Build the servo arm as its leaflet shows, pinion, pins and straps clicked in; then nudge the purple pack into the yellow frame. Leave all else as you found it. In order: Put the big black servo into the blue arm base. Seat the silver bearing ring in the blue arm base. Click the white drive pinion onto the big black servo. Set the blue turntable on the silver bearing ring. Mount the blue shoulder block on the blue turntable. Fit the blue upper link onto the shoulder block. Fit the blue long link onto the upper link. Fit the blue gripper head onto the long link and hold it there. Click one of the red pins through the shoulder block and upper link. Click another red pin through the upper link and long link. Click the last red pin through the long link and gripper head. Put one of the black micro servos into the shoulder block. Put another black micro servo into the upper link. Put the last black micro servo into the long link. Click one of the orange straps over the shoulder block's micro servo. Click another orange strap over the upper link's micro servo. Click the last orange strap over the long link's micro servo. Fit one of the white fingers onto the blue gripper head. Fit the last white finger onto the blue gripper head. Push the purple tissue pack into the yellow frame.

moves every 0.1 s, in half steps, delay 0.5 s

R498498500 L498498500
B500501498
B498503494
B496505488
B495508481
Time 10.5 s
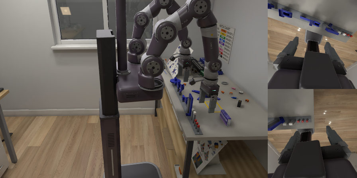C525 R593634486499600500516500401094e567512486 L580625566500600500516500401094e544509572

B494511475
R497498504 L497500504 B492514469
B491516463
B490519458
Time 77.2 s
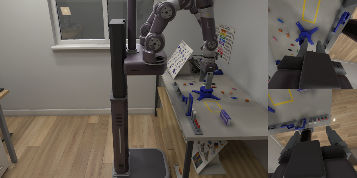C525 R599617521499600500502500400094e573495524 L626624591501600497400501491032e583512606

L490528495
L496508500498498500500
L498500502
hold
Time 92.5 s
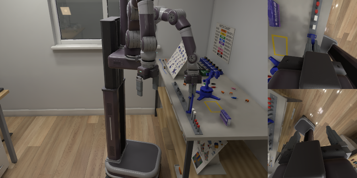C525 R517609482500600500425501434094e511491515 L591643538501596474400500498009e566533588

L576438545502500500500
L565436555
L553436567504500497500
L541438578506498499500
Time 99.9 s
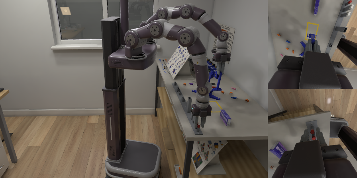C525 R590669495499600501400499498029e567548511 L639618565501598479400501498009e586526608

hold
hold
hold
hold
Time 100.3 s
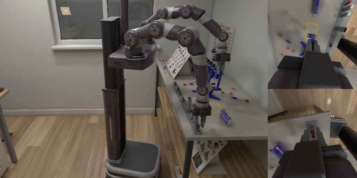C525 R590669495499600500400499498029e567548511 L639618565501598479400501498009e586526608

hold
hold
hold
hold
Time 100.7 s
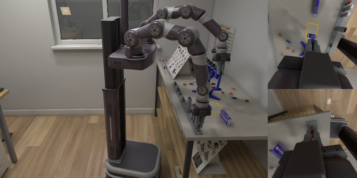C525 R590669495499600500400499498013e567548511 L639618565501598479400501498009e586526608

Re509496492 Le502506500
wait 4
R500494500
R500476500
R501456504500500498500
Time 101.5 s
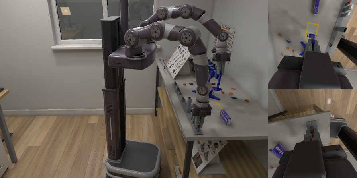C525 R590669495499600500400499498013e568547510 L639618565501598479400501498009e586526608

R506440519494498491500
R511434537490496481500
R512452544492494481500
R510476541491496485500
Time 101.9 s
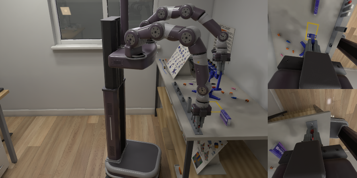C525 R590667495500600500400500498013e568545510 L639618565501598479400501498009e586527608

R512488543493496485500
R512490544495496485500
R513488548497494482500
R519482572493490473500
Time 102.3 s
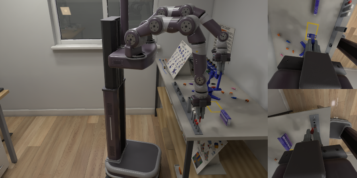C525 R592655501510599494401510495013e567532516 L639618565501598479400501498009e586527608

R524478597493488463500
R527478611494484458500
R530480615498482458500
R527486613504482457500
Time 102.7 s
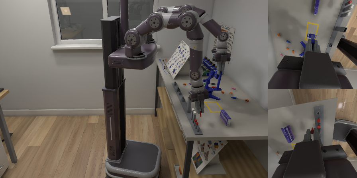C525 R595653510522597490403522490013e568529523 L639618565501598479400501498009e586527608

R527488613508482456500
R525490613510490455500
R525492613512498457500
R525494613514500457500
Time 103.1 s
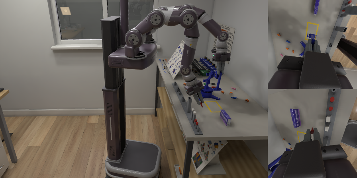C525 R600649529547588488413544480013e571529535 L639618566501598479400501498009e586527608

R523496612515502459500
R523498610517502458500
R521502610517502458500e494580619
R521504610517502460500e509590626 Le506498499
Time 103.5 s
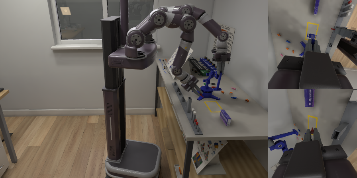C525 R608647556576565498436573477013e573541560 L639618565501598479400501498009e586527608

R518508608517502460500e479588608 Le506492497
R517512615518502456500
R513512603517502458500
R520506574513502471500
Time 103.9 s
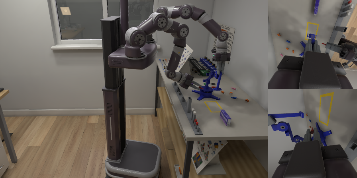C525 R613646578591542502459590486013e570552578 L639618566501598479400501498009e586527608

R522502543507502482500
R516502519
R507500503502500498500
R500500498
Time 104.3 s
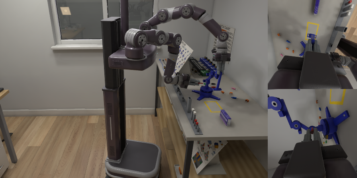C525 R619648601599513503488599498013e565570602 L639618566501598479400500498009e587526608

hold
R500498498
R509500496
R517500493
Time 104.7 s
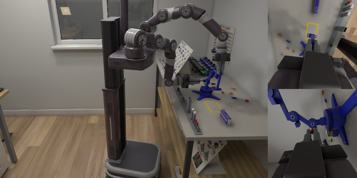C525 R623649610600500502500600502013e559581606 L639618566501598479400500498009e587526608

R511500494
hold
hold
hold
